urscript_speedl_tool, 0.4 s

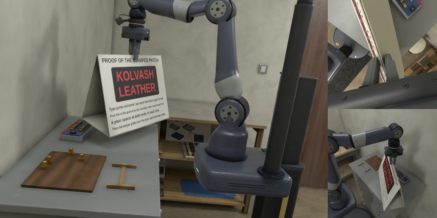R -117 91 1238, -1 100 0, -85 -1 53, 14. Base. Camera 1379, 3 23 97, 99 -11 0

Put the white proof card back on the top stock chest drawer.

speedl(in_tool([0.049, -0.008, 0.000, 0.01, 0.00, -0.77]), a=5)
rq_move(252)
set_base([0.000, 0.000, 0.000])
